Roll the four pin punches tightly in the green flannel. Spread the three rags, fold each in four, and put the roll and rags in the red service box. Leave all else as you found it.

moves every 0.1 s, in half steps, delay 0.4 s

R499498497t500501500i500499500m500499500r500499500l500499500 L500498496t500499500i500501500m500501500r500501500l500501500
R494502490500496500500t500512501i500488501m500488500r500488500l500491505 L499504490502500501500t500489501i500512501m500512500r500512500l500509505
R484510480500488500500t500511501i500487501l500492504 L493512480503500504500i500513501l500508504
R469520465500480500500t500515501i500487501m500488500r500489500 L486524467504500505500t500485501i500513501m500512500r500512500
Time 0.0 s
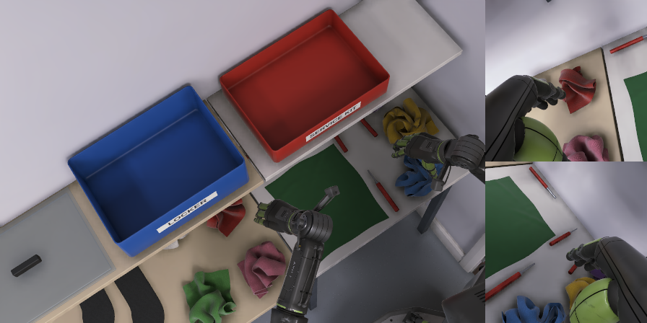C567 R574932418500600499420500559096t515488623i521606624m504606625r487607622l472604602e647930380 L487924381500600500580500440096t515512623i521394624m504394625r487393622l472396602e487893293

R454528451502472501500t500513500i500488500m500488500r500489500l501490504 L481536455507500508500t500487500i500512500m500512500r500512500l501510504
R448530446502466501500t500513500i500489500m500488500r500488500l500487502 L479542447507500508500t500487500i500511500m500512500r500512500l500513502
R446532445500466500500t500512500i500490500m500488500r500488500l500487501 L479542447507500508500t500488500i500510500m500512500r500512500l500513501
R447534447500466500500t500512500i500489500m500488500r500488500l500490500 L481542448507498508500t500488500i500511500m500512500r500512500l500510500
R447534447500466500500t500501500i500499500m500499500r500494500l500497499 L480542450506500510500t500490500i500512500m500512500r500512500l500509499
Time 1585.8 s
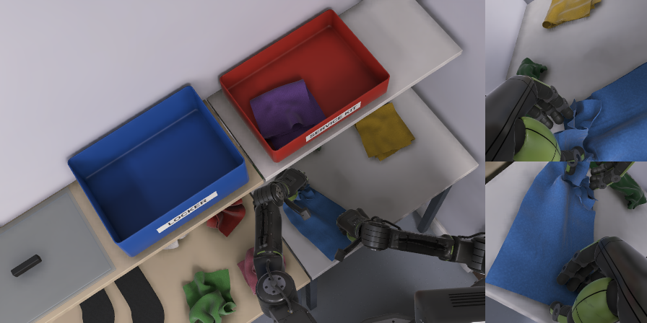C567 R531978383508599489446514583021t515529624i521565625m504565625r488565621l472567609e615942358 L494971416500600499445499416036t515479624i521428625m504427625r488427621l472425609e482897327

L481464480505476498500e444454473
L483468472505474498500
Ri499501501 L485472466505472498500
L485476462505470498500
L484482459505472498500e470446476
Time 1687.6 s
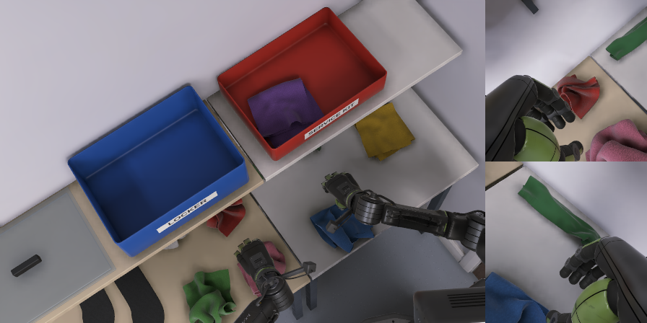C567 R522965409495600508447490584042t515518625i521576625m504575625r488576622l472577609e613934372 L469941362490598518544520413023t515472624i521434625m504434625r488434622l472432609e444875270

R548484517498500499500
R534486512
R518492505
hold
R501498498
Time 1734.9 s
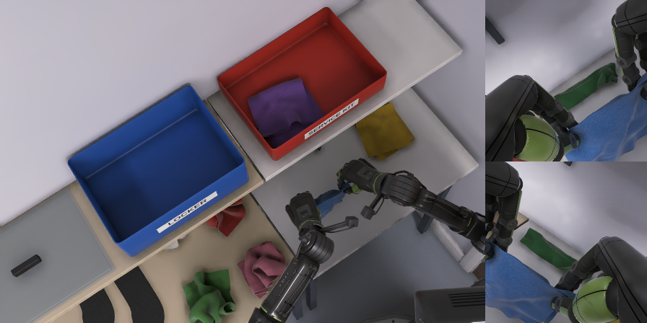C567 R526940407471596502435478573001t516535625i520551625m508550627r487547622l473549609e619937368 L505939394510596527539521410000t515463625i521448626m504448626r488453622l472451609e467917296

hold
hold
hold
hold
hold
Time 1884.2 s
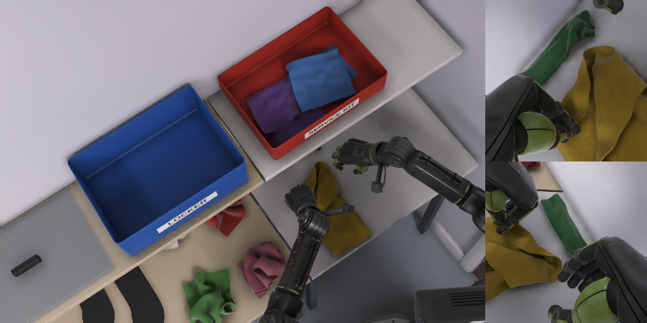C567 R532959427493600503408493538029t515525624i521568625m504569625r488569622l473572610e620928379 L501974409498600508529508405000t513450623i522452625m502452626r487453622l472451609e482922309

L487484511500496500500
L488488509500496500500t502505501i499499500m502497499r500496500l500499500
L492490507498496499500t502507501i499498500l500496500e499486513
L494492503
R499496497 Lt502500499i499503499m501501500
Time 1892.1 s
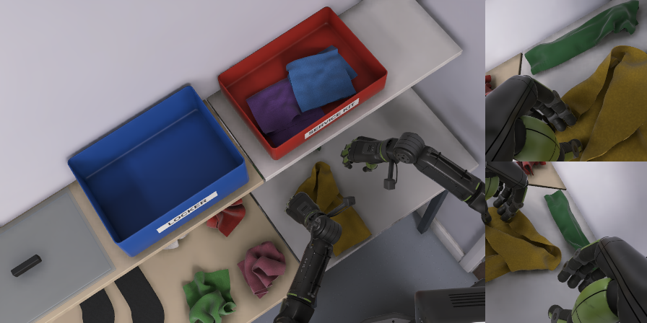C567 R538959429493600503406493533029t515525624i521568625m504569625r488569622l473572610e625927379 L503977406505599516564510424017t515470625i521438625m504438626r487438622l473435609e488928307

L502504497486500513500
L502504497490502510500
L500504496493502508500t500501501
L498502495494500506500
hold
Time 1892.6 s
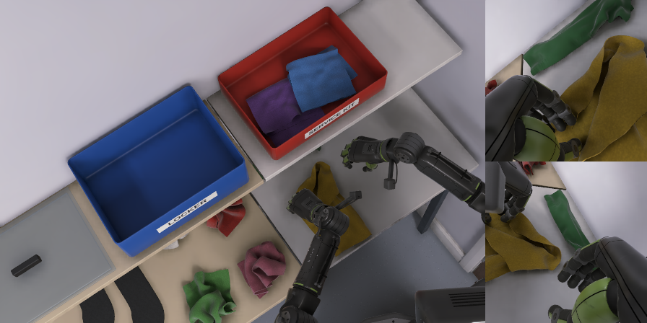C567 R538959429493600503406493533029t515525624i521568625m504569625r488569622l473572610e625927379 L503977406495600506563507423016t515469624i521438625m504438626r487438622l473435609e492926313

L497504496
Lt499503500
Lt499504500i500498500m500499500r500498500l500499500
L497504496t499518500i500486500m500487500r500486500l500488500
L498502499t499534499i500471500m500475500r500479500l499476500
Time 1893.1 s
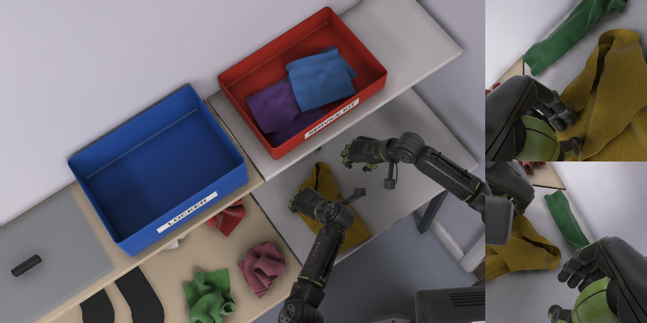C567 R538959429493600503406493533029t515525624i521568625m504569625r488569622l473572610e625927379 L503977406488599498562506422015t516468625i521438625m504438626r487438622l473435609e494924316

L497502501498500499500t499550496i500456497m500469500r500471501l500472497
L497504501t501551491i500466497m500474501r500469500l499476494
L496504500t502540487i500482498m500478499r500477499l501486494
L495500502500500500500t502522489i500497500r500487498l500490495
L494500503t500497501i500502501m500490498r500495499
L495500504t499485507m501494499
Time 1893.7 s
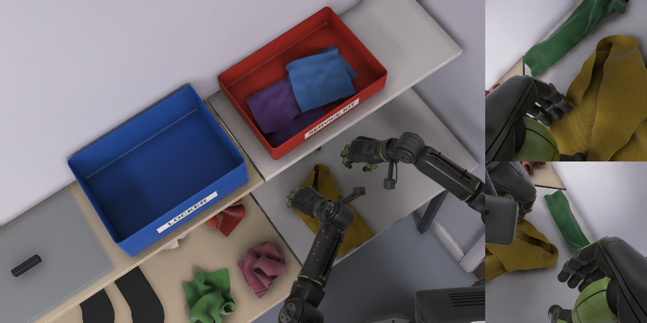C567 R538959429493600503406493533029t515525624i521568625m504569625r488569622l473572610e625927380 L503977407488599498562505422067t514494625i521410626m504415626r487417622l472413610e495924316

L496500503498500499500t499483508
L495500502t499489504
L495502502t500493503
L495502502t500494502m500501500
L495502502t501494502
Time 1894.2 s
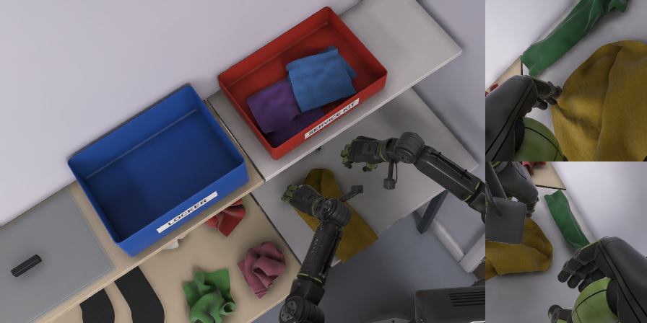C567 R538959429493600503406493533029t515525624i521568625m504569625r488569622l473572610e625927379 L502978408489599497562505422096t516523618i521394624m504392625r487393621l472396602e495923317

L495502502m500502500
L495504502t502493502
L494504503t502494502m499502500
L494502503
L495502502t502494502m500501501
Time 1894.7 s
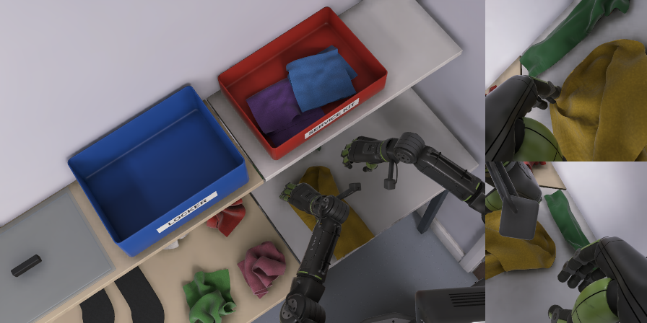C567 R539959429493600503406493533029t515525624i521568625m504569625r488569622l473572610e625927379 L501978409489599496562503422096t514515622i521394624m504391625r487393621l472396602e496922319

L495502502t503494502m500501501
L495504502
L495504502500500500500
L495504502
L495504502
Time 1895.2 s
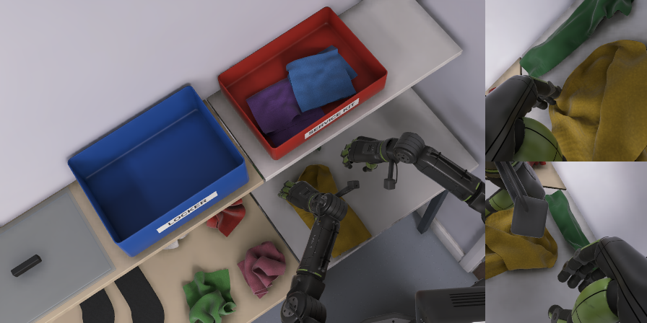C567 R538959429493600503406493533029t515525624i521568625m504569625r488569622l473572610e625927379 L500978411489599496562503422096t514513623i521394624m504393625r487393621l472396602e496921320

L495502502t502495501
L495504502
L495504502501498498500m501500500
L495502502
L495502502500500500500
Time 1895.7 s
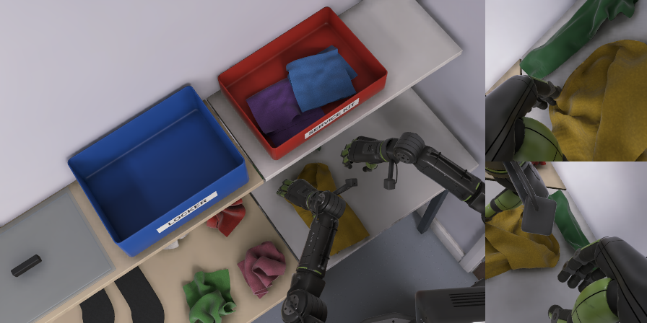C567 R538959429493600503406493533029t515525624i521568625m504569625r488569622l473572610e625927380 L498978412490599495562503421096t515511623i521394624m504394625r487393621l472396602e497920321

L495504502
L495504502t501498500m500499500
L494504499t501499500
L494502499
L496502500t500499500
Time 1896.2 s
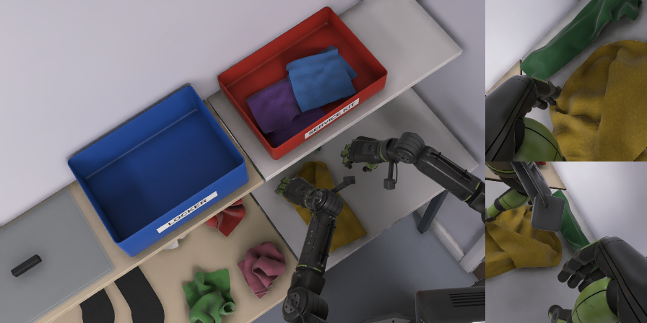C567 R538959429493600503406493533029t515525624i521568625m504569625r488569622l473572610e625927380 L497977414490599495562502422096t516509624i521394624m504394625r487393621l472396602e498919322

hold
L499504497
hold
Lt500499500
hold
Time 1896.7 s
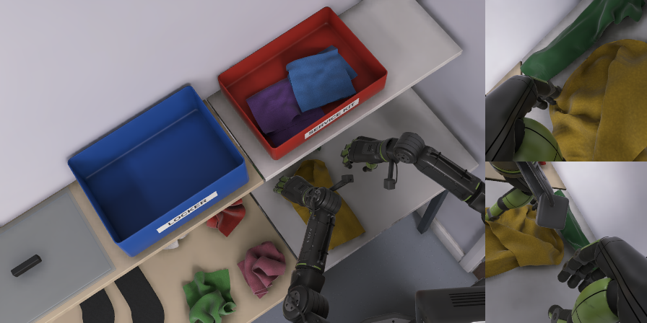C567 R538959429493600503406493533029t515525624i521568625m504569625r488569622l473572610e625927379 L496978415490599495562502422096t516509623i521394624m504394625r487393621l472396602e498918323

hold
hold
hold
hold
hold
hold
hold
hold
hold
hold
hold
hold
Lm501500500
hold
hold
hold
Lm501501501
hold
hold
hold
Lm500501500
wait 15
Lm500501501
hold
hold
hold
L498496495499500497500
L498488495501502498500e485494498
L497478496504502497500t500501500e473488499
L497468496504502497500t499503500m500500499e469482499
L497464496504504497500t499504500m500499499e469480499
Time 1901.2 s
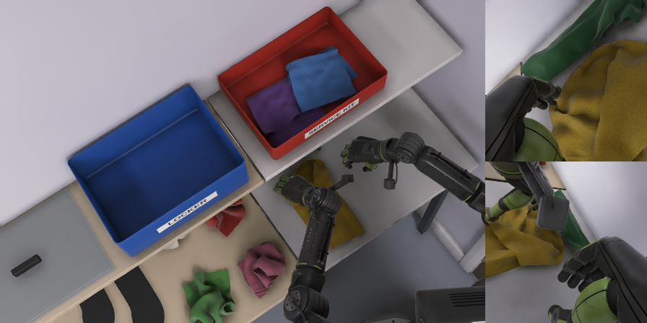C567 R538959429493600503406493533029t515525624i521568625m504569625r488569622l473572610e625927379 L496978415490599496562503422096t516509623i521394624m504394626r487393621l472396602e498918323

L497466496504504497500e477486496
L497472496504502497500t500501500e484492496
L499480497504502497500
L497490496
L499494497
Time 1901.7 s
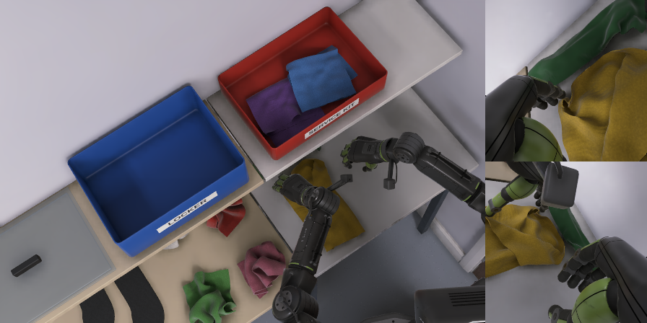C567 R538959429493600503406493533029t515525624i521568625m504569625r488569622l473572610e625927380 L496972415491600498560504420096t515511623i521394624m504394625r487393621l472396602e491915322

hold
hold
L494494490501506498500t500495501i500508501m500506500r500506500l500504502
R497498496 L489488482503514499500t500488501i500516501m500512500r500512500l500508504
R495498497500498500500 L481484476504520500500t500487501i500515501m500512500r500512500
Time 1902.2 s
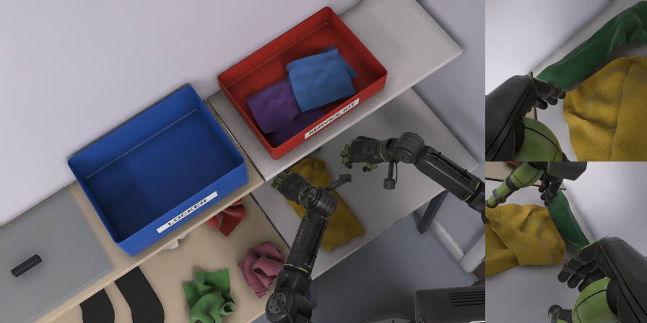C567 R538959429493600503406493533029t515525624i521568625m504569625r488569622l473572610e626927379 L495968415493600501559505420096t515512623i521394624m504394625r487393621l472396602e488914321

R495500497 L480480470505526498500t500487500i500512500m500512500r500512500
R495500497500498500500 L479478468506528497500t500488500i500513500m500512500r500512500l501510504
R495500497500496500500 L479476468506528497500t500487500i500512500m500512500r500512500l501521503
R495500497 L480478466505528498500t500487500i500512500m500512500r500512500l501518502
R491500495500498500500 L480480466504528497500t500489500i500505500m500512500r500512500l500512500
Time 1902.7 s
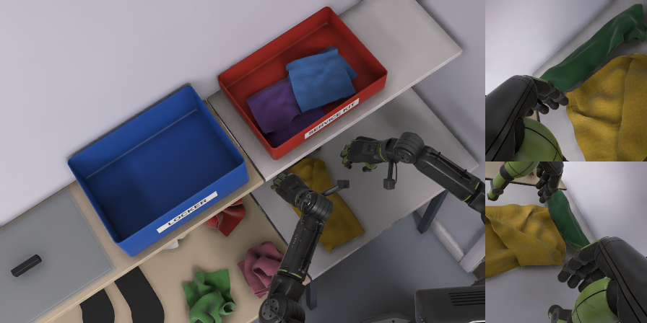C567 R538959429493600502406493533029t515525624i521568625m504569625r488569622l473572610e625927380 L494966412493600503552506415081t515502624i521408625m504404625r487403621l472403606e482915316

R484504491 L479484463503528499500t500492500i500505500m500505500r500505500
R478506490502498501500 L480488461503530499500t500498500m500505500r500505500
R473510487502496501500 L482492458501530498500t500498500e461478460
R471510486 L482494458500528500500t500495499i500503499r500503500e462474461
R469510485499498502500 L482494458500528500500t500498500i500501500
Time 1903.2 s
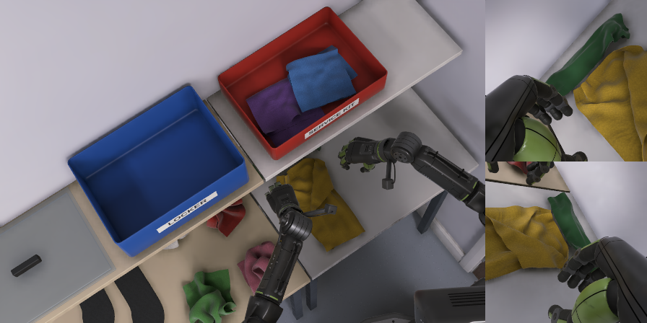C567 R536960428493600502405493530029t515525624i521568625m504569625r488569622l473572610e624927380 L488961403497600509527510404045t515484624i521425625m504422625r487422622l473424609e469914303

R470510488501498503500 L485496457498528499500t500493499i500504500m500502500
R476508489 L487494465498522499500t500502500i500499500m500501500
R484504491500498500500 L490496476501516498500
R491502495 L498496487m500499500
L500498496500502500500
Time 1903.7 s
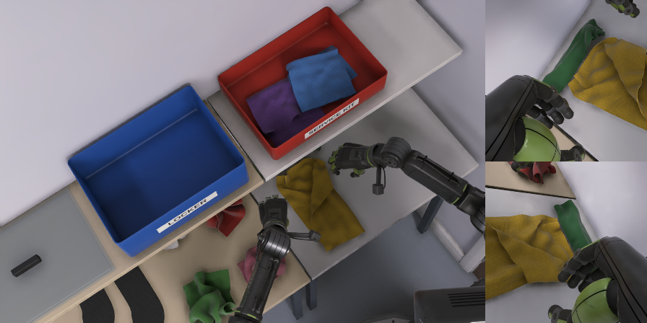C567 R529963425492600502404492528029t515525624i521568625m504569625r488569622l473572610e618928379 L483959393500599511500511401035t515477624i521429625m504427625r487427622l472425609e458908291

hold
hold
hold
hold
hold
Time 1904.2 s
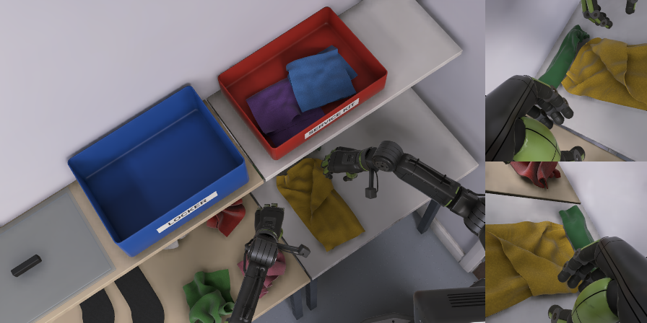C567 R524965424492600502404492527029t515525624i521568625m504569625r488569622l473572610e615929379 L481958387502599511487511401036t515479624i521428625m504428625r487427622l472425609e455906285

L504500497
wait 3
R500504504501498494500
R498510512501494487500
R496516519498490478500
R494520522498490476500
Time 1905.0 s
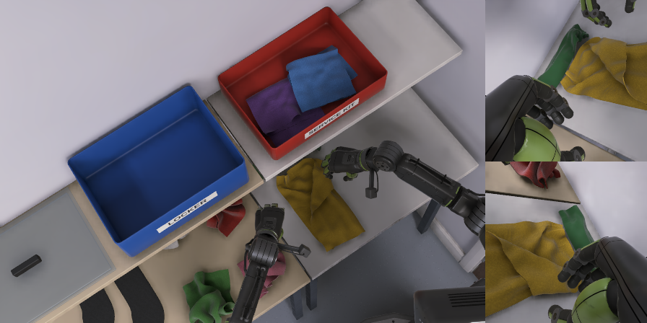C567 R525965424492600502404492527029t515525624i521568625m504569625r488569622l473572610e615929379 L481959387502599511487511401037t515479624i521428625m504427625r487427622l472425609e455906286

R495520520498490478500
R496520516499492481500
R500518509500496488500
R501516503500498496500
R502514501
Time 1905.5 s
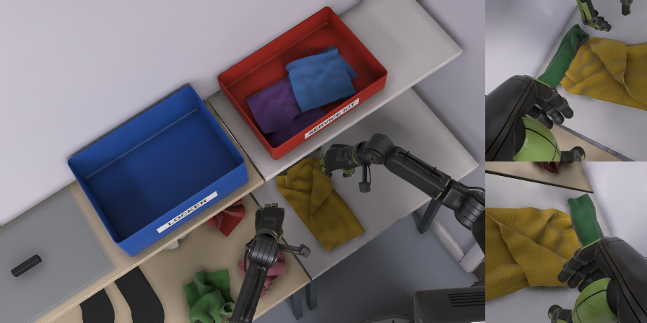C567 R524969428506600501402506521029t515525624i521568625m504569625r488569622l473572610e607924383 L481959387502599511487511401037t515479624i521428625m504427625r487427622l472425609e455906286

R501514498
R500512496
R499508497
hold
hold
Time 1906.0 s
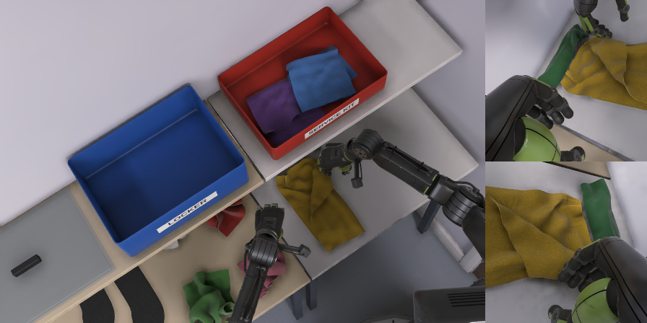C567 R524974431516599501403515517029t515525624i521568625m504569625r488569622l473572610e601921384 L481959387502599511487511401037t515479624i521428625m504427625r487427622l472425609e455906286

hold
R503498499
hold
hold
hold
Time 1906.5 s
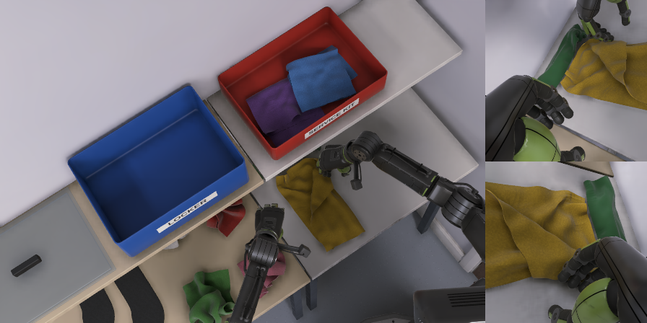C567 R524977431516599501403515517029t515525624i521568625m504569625r488569622l473572610e600922384 L481959387502599511487511401037t515479624i521428625m504427625r487427622l472425609e455906285

R502500497
hold
R503500499
R503500499
R501500498
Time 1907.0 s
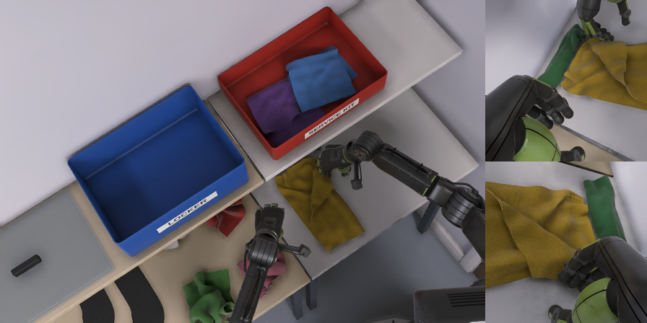C567 R524977431516599501403515517029t515525624i521568625m504569625r488569622l473572610e600922384 L481959387502599511487511401037t515479624i521428625m504427625r487427622l472425609e455906286

R501500498
R501500498
hold
hold
hold
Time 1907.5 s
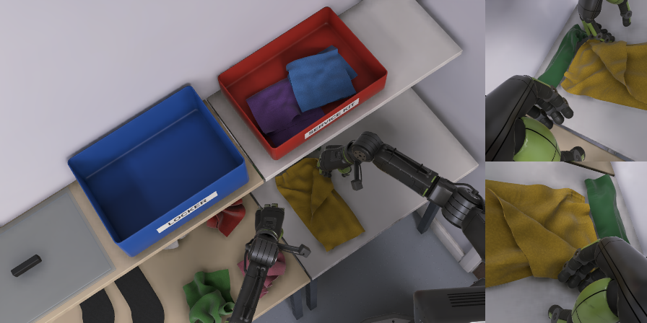C567 R524977431516599501403515517029t515525624i521568625m504569625r488569622l473572610e601922384 L481959387502599511487511401037t515479624i521428625m504427625r487427622l472425609e455906286

R504498500
R507500499
R512500502
R514498503
R515498502
R515500502
R517500503
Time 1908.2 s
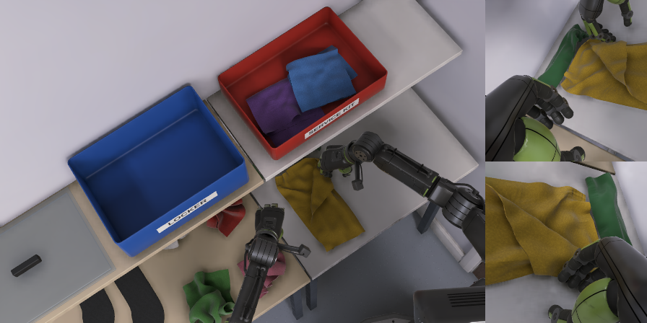C567 R525978431516599501403515517029t515525624i521568625m504569625r488569622l473572610e601922384 L481959387502599511487511401037t515479624i521428625m504427625r487427622l472425609e455906286

R516500504
R514500503
R511500501i500501501
R507500499
hold
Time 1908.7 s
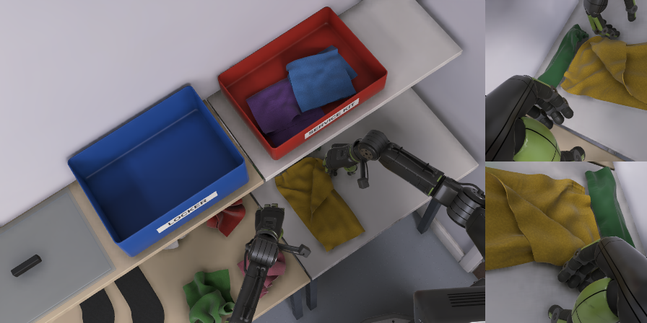C567 R529978432515599501403515517029t515525624i521568625m504569625r488569622l473572610e604923384 L481959387502599511487511401037t515479624i521428625m504427625r487427622l472425609e455906286

R504500497499500497500
hold
R503502499
hold
hold
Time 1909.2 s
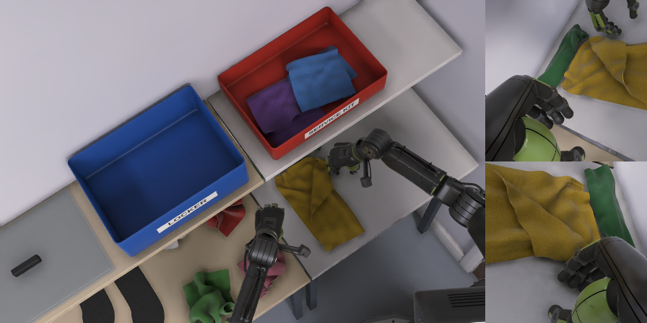C567 R530978433515599501403515517030t515525624i521569626m504569625r488569622l473572610e605923384 L481959387502599511487511401037t515479624i521428625m504427625r487427622l472425609e455906286

R504496497500498500500
R505490496501498503500
R503480495499498506500
R504472493498496508500
R501472489499494511500
R499478486499494511500
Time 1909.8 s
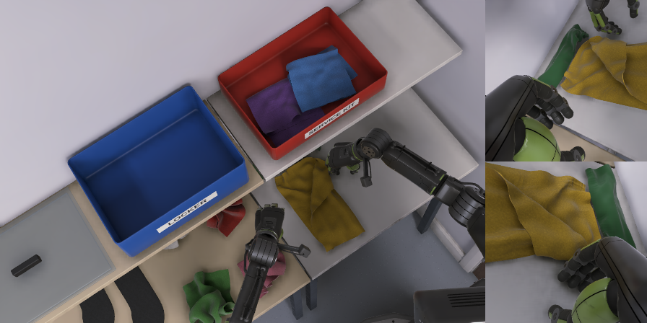C567 R530978433516599501402515516030t515525624i521569626m504569625r488569622l473572610e605922384 L481959387502599511487511401037t515479624i521428625m504427625r487427622l472425609e455906286

R499484481499494511500
R497486477499494511500
R494490474501492510500
R493492471501492510500
R495494476501494510500
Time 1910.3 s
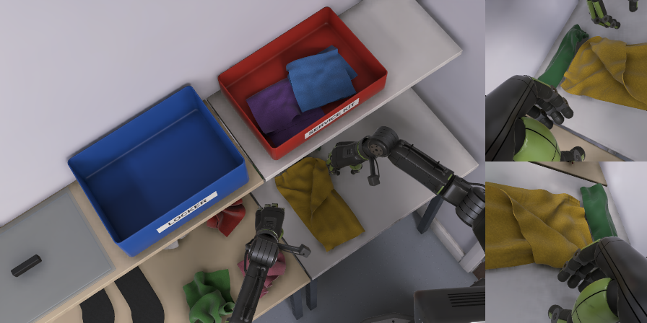C567 R530973431508600500401508512030t515525624i521569626m504569625r488569622l473572610e609923384 L481959387502599511487511401037t515479624i521428625m504427625r487427622l472425609e455906286

R498496483501496507500
R500496488
hold
hold
R496498495500504504500t500496500i500504499m500504500r500504500l500504500
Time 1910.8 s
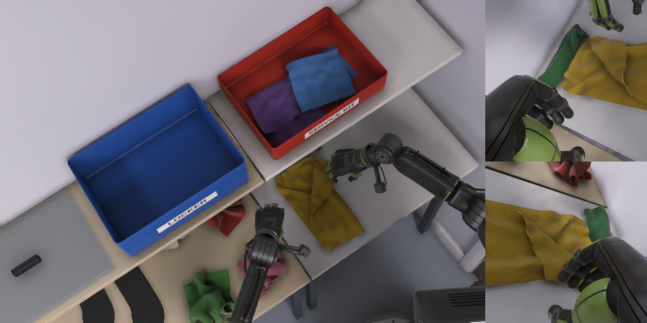C567 R528970424498600501400498505030t515525624i521569626m504569625r488569622l473572610e614926381 L481959387502599511487511401037t515479624i521428625m504427625r487427622l472425609e455906286

R490494490501510510500t500491500i500508499m500509500r500509500l500509500
R484492484504518514500i500508500
R478492481505524516500
R477492480504526518500
R478492478504526518500
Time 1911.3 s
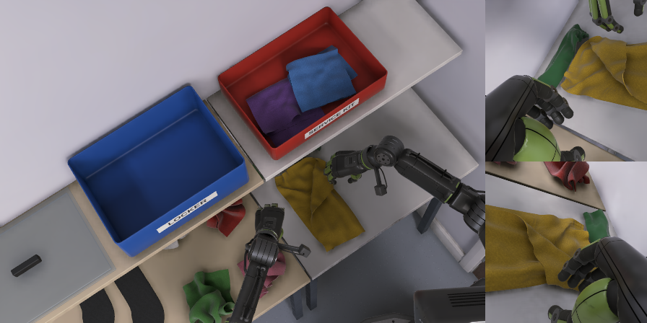C567 R527970422495600501400495507033t515523624i521571625m504571625r488571622l473573610e615927380 L481959387502599511487511401037t515479624i521428625m504427625r487427622l472425609e455906286

R477494476505526519500
R475496475507526520500
R478498474509524521500
R479500472510524519500
R482502471509524517500
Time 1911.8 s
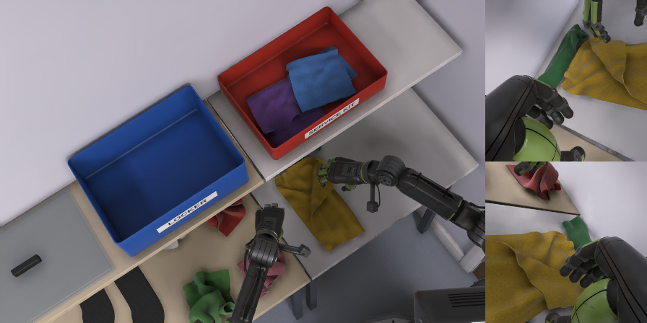C567 R521968418481598506406480526047t515516624i521578626m504578625r488578622l473580610e617934372 L481959387502599511487511401037t515479624i521428625m504427625r487427622l472425609e455906286

R482504474509522517500e482526437
R486508481508516514500e487516454
R490510485506512510500e489510466
R495512493e494506483
R496514495502502501500e497502496
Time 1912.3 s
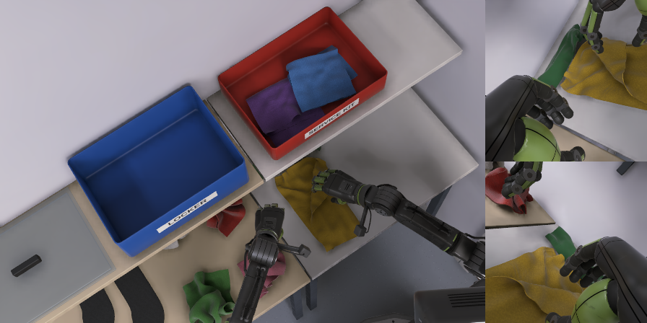C567 R515968411467592519420461545047t515516624i521578626m504578625r488578622l473580610e615944354 L481959387502599511487511401037t515479624i521428625m504427625r487427622l472425609e455906286

R498514499e502498505
R500514500e504496509
R499510502e501498507
R500508500e498500503
Re499500502
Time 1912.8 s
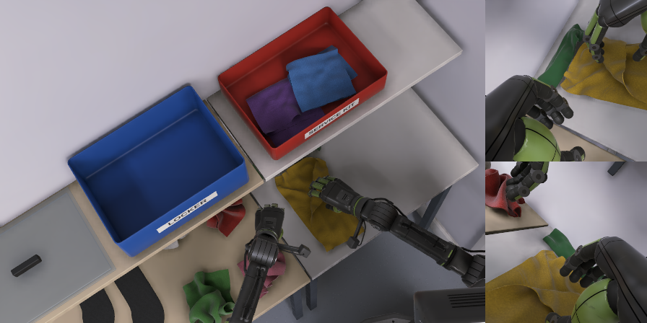C567 R511971408462588527428453551047t515516624i521578626m504578625r488578622l473580610e613947346 L481959387502599511487511401037t515479624i521428625m504427625r487427622l472425609e455906286

hold
hold
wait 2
R503498502
hold
hold
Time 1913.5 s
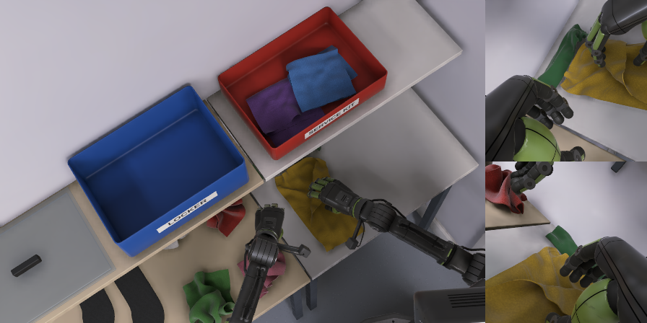C567 R511974409462588527428453551047t515516624i521578626m504578625r488578622l473580610e613947347 L481959387502599511487511401037t515479624i521428625m504427625r487427622l472425609e455906286

R501498498
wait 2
R500498500
R498498503
R497496505
R496496507
R495498509502502501500
R495498509
